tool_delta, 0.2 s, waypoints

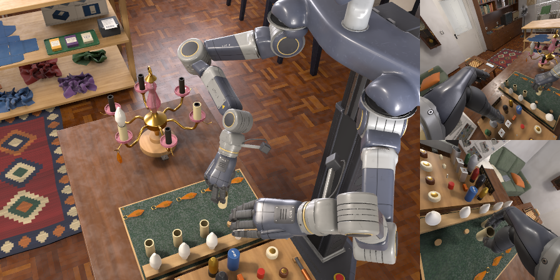R 43 1093 832, 0 100 0, -45 0 -89, 21, tips 15 29 124, 24 65 126, 6 66 124, -10 41 57, -21 41 52. L 112 785 537, -13 91 40, 98 16 -6, 96, tips 15 12 123, 21 -106 124, 4 -106 125, -13 -107 122, -28 -104 102. Base. Camera 1217, 0 72 70, 100 0 0

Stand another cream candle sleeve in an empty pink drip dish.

R461484472500500500485t501511497i499495498m500497499r500501499l500500500 L501500500500500500500 B500500500
